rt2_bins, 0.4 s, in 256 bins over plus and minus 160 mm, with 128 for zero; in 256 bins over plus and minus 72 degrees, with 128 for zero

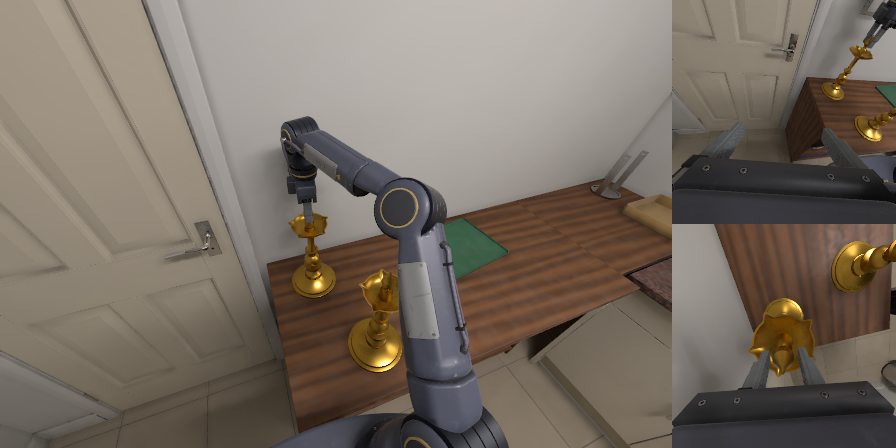R 612 -136 1139, 0 0 -100, -99 16 0, 39. L 185 314 1168, 78 -21 -59, -18 -98 11, 110. Base. Head -19 41. Camera 52 -27 1597, 71 -24 -66, -32 -95 0

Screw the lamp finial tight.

0 128 128 128 128 128 211 164 128 128 128 128 128 128 0 128 128 128 128 128
